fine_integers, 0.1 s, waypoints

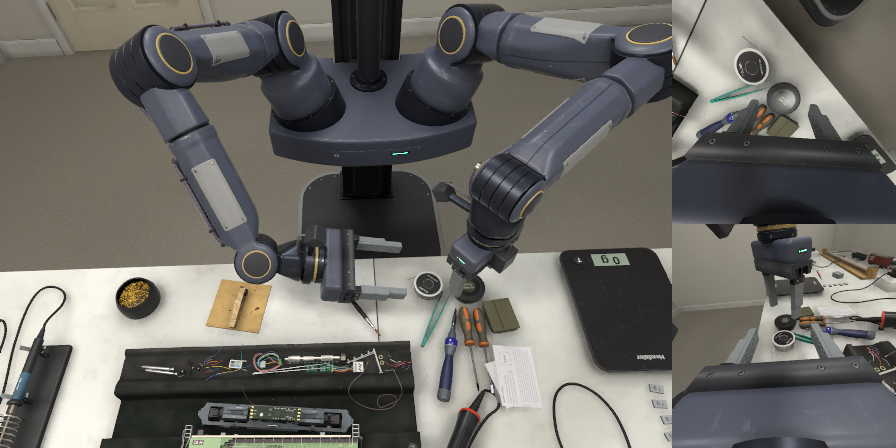R 523 17 83, 0 97 -22, 100 0 0, 76. L 523 146 58, 0 -1 -100, -63 78 -1, 72. Camera 905 -49 747, -58 -4 -81, 1 100 -5
52345,1695,8322,-13721,-13754,-10986,7562,52334,14553,5833,10472,-29581,133,7206

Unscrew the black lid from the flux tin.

52326,1630,8322,-13827,-13715,-10948,7562,52352,14781,4264,10426,-29629,102,7206
